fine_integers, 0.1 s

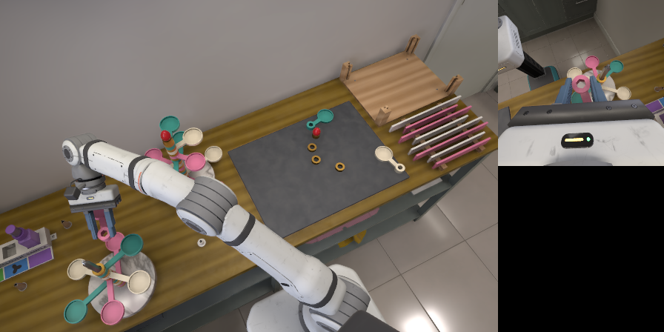R 466 458 343, -66 22 -72, 31 95 0, 33. Base. Camera 33 199 1193, 46 -17 -87, -42 -91 -5
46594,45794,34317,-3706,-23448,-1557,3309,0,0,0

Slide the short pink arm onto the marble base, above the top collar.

45267,51387,34566,-4436,-23260,-1924,2819,2,1,0
